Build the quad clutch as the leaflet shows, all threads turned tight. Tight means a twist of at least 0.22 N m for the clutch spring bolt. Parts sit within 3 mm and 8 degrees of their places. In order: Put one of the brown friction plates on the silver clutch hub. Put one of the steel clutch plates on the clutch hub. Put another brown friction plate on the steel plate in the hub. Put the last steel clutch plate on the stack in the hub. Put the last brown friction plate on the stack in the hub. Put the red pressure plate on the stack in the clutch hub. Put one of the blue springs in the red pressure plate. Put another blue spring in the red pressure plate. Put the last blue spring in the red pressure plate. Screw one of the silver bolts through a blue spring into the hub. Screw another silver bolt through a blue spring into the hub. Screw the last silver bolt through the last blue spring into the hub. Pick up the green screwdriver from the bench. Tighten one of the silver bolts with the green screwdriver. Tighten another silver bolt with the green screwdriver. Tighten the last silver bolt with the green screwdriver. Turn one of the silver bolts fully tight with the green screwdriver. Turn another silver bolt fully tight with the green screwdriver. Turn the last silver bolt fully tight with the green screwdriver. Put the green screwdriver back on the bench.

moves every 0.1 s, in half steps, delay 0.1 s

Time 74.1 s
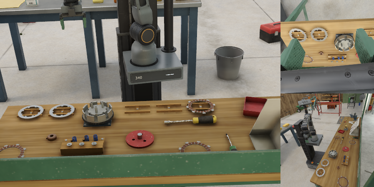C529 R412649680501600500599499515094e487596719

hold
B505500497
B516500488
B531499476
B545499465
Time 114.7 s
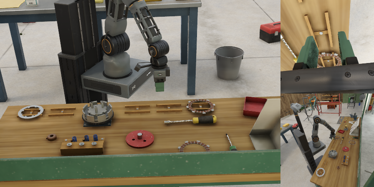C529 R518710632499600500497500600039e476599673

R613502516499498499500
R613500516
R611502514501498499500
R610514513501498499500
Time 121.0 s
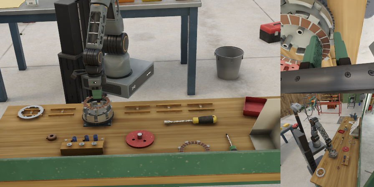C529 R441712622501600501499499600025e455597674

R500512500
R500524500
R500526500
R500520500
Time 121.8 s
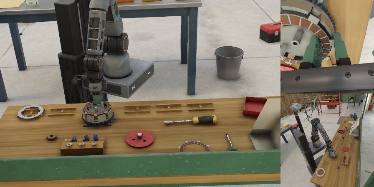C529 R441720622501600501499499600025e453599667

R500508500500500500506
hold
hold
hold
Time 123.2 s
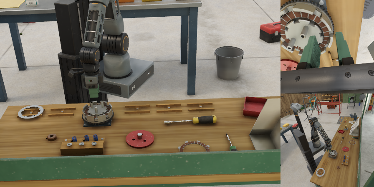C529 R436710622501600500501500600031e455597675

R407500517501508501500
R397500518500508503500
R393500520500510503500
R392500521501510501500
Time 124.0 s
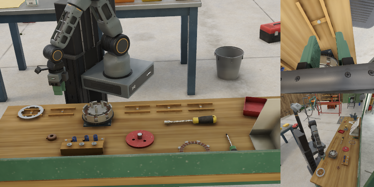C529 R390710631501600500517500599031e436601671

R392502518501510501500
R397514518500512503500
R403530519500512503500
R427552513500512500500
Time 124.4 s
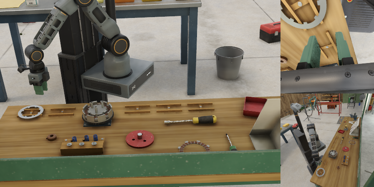C529 R368713635500600500524500597031e423608668

R454566507500510500500
R480558502500508503500
R492540500
R499522499
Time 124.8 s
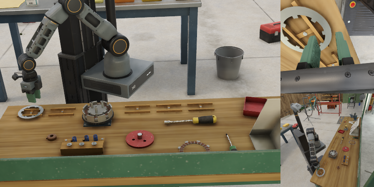C529 R362724636500600500530500595031e415614666

R500508500500502500500
hold
hold
R503510497
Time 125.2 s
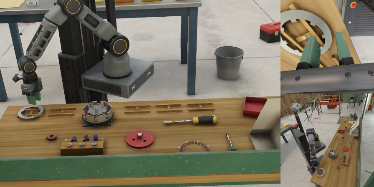C529 R362726636500600500531500595031e414615665

R504522496
R504524496501500499500
R503520497
R501516499
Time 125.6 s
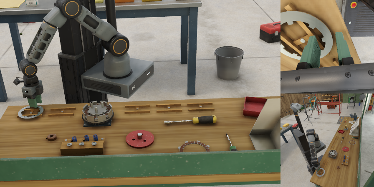C529 R362730635500600501531499595031e412617664

R500514500
R500508500
hold
hold
R500500500500500500469
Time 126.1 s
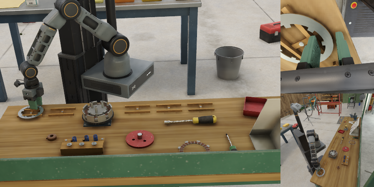C529 R362732635500600500531500595031e411618663

hold
hold
hold
hold
hold
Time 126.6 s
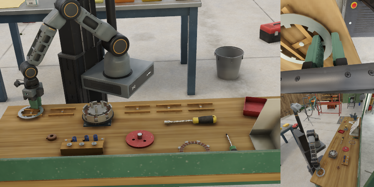C529 R362732635500600500531500595018e411618663

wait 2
R501482501500496500500
R503460500500492500500
R509434498499486501500
R523420495500482500500
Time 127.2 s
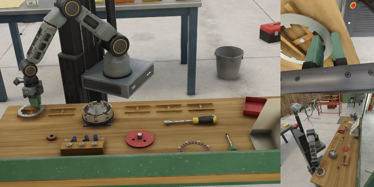C529 R363726635500600500527500596018e415614665

R549422491500482500500
R574434486500482500500
R594458481500486500500
R603480479500490500500
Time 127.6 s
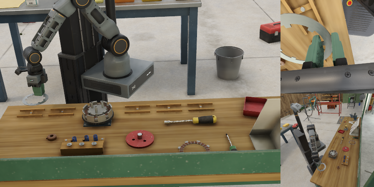C529 R375711633499600500514500599018e430604669

R610494478499494499500
R608500479500494497500
R610502478500494497500
R610502478500494500500
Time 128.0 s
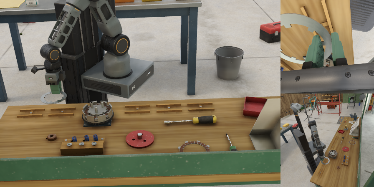C529 R398709628500600501508500600018e442600672

R610500478500494500500
R611500479499494499500
R608500479499494499500
R603500479499494499500
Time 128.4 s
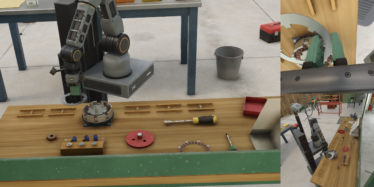C529 R419709624499600501504499600018e450598674

R590502480500494497500
R573504485
R546512491499498499500
R524520494
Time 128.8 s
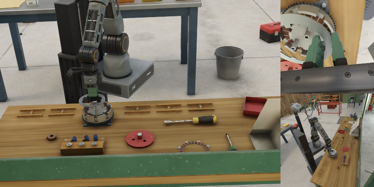C529 R439710621500600501500499600018e455597675

R510516496
hold
hold
hold
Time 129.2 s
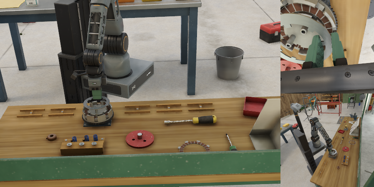C529 R441712620500600500500500600018e455598673

R500512500
R500524500
R500526500
R500522500
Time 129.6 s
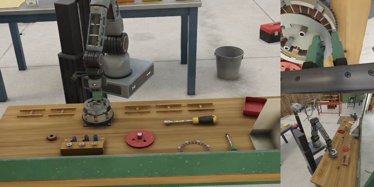C529 R441716620500600500500500600018e454598669

R500518500
R500516500500500500510
R500510500500500500506
hold
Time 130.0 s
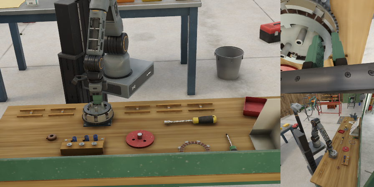C529 R441720620500600500500500600019e453600666

hold
hold
hold
hold
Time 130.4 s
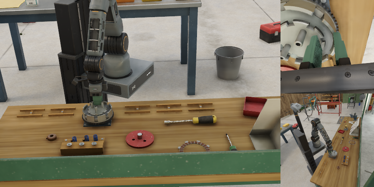C529 R441720620500600500500500600024e453599666

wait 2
R500482500
R501464499
R507454496
R516458491500498500515
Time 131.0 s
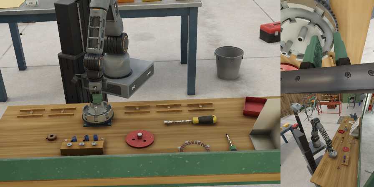C529 R441715620500600500500500600024e455598672

R532474479500496500500
R551492467500494500500
R570500452501492499500
R583500445501490499500
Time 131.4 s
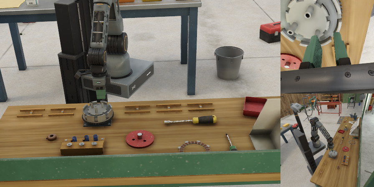C529 R449710615500600500496500600034e457598670

R592500440500490500500
R593500439499490499500
R592500440499490499500
R592500440499490499500
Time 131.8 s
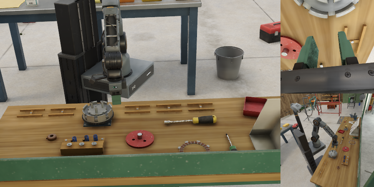C529 R469710602500600500489499599039e463601661

R593500439499490499500
R595500437499490499500
R593500439500490500500
R592500437500490500500
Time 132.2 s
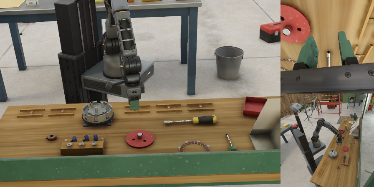C529 R488710589499600500482500598039e471607651

R590502439500490497500
R592502437500490497500
R590500439499490499500
R593500439499490499500
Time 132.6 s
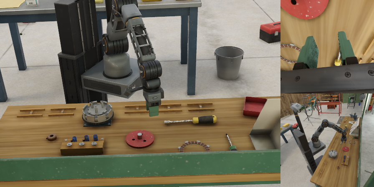C529 R508710576500600501474499597039e481617641

R592502440499490499500
R589506440499490499500
R586524443499490499500
R576544449500488500500
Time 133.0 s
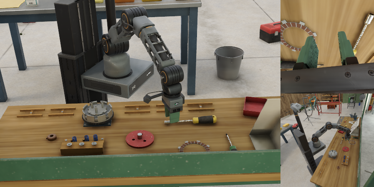C529 R528711563500600500467500594039e491633631

R555564463500488500500
R531572477499490499500
R512560489499492499500
R503542494499494499500
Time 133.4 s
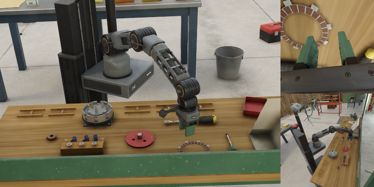C529 R538724556500600500460499592039e497649626

R501522499
hold
hold
hold
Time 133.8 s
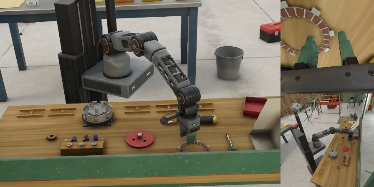C529 R538728556500600500458500591039e497651625

R499512499
R500524500501500501500
R500526500
R500520500
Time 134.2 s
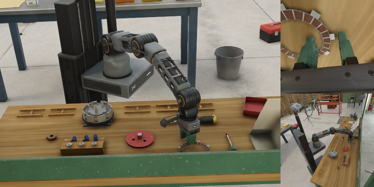C529 R538732556500600501458499591039e498653625

R500516500
R500514500
hold
hold
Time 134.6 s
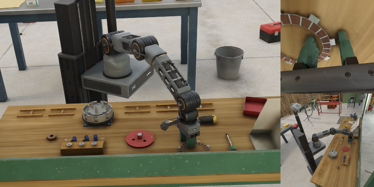C529 R538735556500600501458499591039e498655624

R500500500500500500461
hold
hold
hold
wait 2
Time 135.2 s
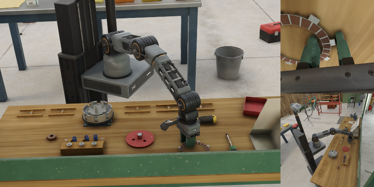C529 R538735556500600501458499591027e498655624

hold
hold
R500484500500504500500
R499464501500508500500
R496440504500512500500
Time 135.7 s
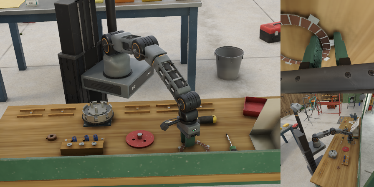C529 R538733556500600501460499592025e497653625

R487422509500516500500
R471416519499518499500
R453420532500518500500
R435440544500516500500
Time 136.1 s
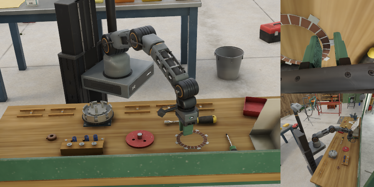C529 R534717559500600500471500596025e493636630

R421462553500514500500
R414482557500510500500
R413492559501508501500
R413500559501506501500
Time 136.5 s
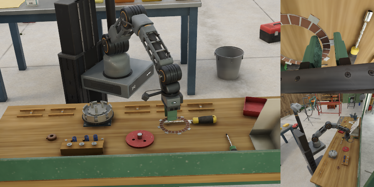C529 R517710570501600499480501598025e483619640

R410502559501506501500
R411500560501506501500
R413500559501506501500
R413500559500506500500
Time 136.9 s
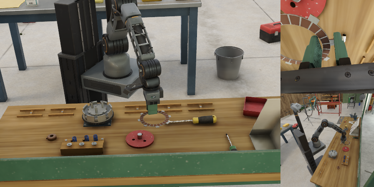C529 R498709583500600500485500599025e473609649

R411500557500506500500
R411500557501506501500
R414502557501506501500
R411500560501506501500
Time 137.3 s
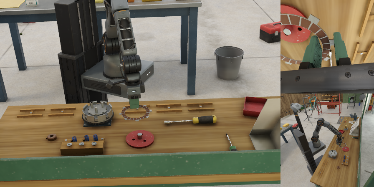C529 R479710596500600500489500599025e465602659

R411500560500506500500
R411500557500506500500
R411500557501506501500
R413500556501506501500
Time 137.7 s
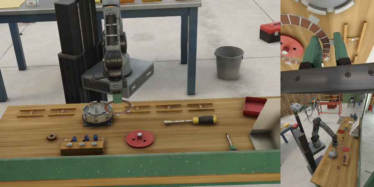C529 R460710608501600500494500600025e459598669

R419500553501506501500
R430500545500506503500
R445502535500504503500
R465510521
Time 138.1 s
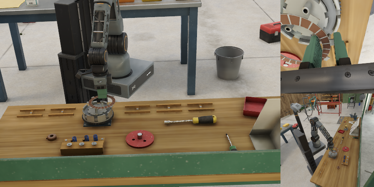C529 R444710619501600500499500600025e456597676

R483518511
R493514504
hold
hold
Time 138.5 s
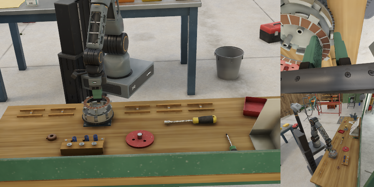C529 R441712622500600501499499600025e455597674

hold
R499512499
R499524499
R500528500
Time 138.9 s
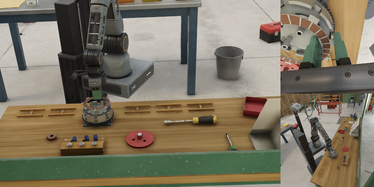C529 R441715622500600501499499600025e454598672

R501522501
R501518501
R500514500
R499514499
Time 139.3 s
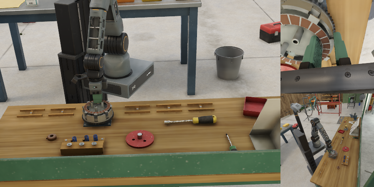C529 R441719622500600501499499600025e453599668

R500514500500502500510
R501508499500502500506
hold
hold
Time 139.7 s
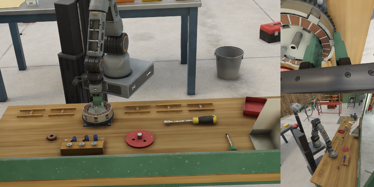C529 R441721622500600501500499600025e453600666

hold
hold
hold
hold
R500484500
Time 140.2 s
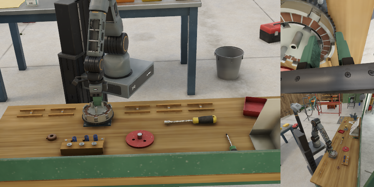C529 R441721622500600501500499600031e453600666

R500466500
R501452499
R507452493500502500503
R519468477500508500500
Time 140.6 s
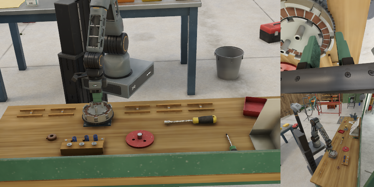C529 R441715621500600501500499600031e454598672

R533486462500514500500
R546496444501520499500
R558500430500524500500
R565502423499526499500
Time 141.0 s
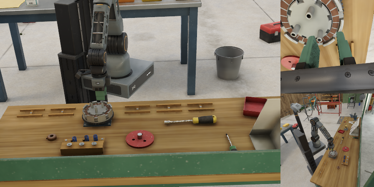C529 R449710612500600501512499599034e457599668

R568500421499526499500
R568500421499528499500
R570500419500528500500
R568500421500528500500
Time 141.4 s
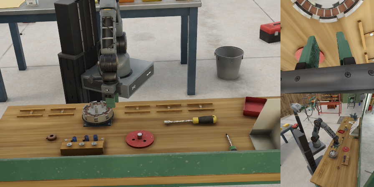C529 R462710597500600500529500596034e460602659

R568500418499528499500
R568500418499528499500
R567500419499528499500
R565504423499528499500
